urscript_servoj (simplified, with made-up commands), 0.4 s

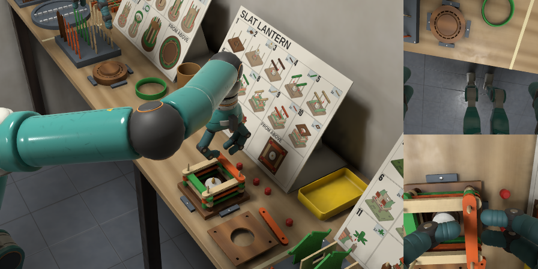R joints 128 85 -103 94 106 -77 39, 543 -352 83, 0 0 -100, 99 -12 0, 19, tips 0 -19 130, 12 18 131, -12 18 131. L joints 136 61 -75 91 -67 104 -27, 509 129 263, 0 0 -100, 0 -100 0, 126, tips 0 75 145, 12 -74 147, -12 -74 147. Torso joints 360. Base. Camera -110 -1078 953, 49 60 -64, 77 -63 0
right: servoj([2.2344, 1.4837, -1.8053, 1.6426, 1.8560, -1.3518, 0.6819])
right: rq_move(216)
right: set_thumb([0.000, -0.019, 0.130])
right: set_index([0.012, 0.018, 0.131])
right: set_middle([-0.012, 0.018, 0.131])
left: servoj([2.3697, 1.0675, -1.3007, 1.5817, -1.1751, 1.8148, -0.4701])
left: rq_move(0)
left: set_thumb([0.000, 0.075, 0.145])
left: set_index([0.012, -0.074, 0.147])
left: set_middle([-0.012, -0.074, 0.147])
set_torso([0.360])
set_base([0.000, 0.000, 0.0000])

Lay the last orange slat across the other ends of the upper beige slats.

right: servoj([2.2521, 1.5704, -1.7996, 1.5425, 1.8809, -1.4330, 0.0789])
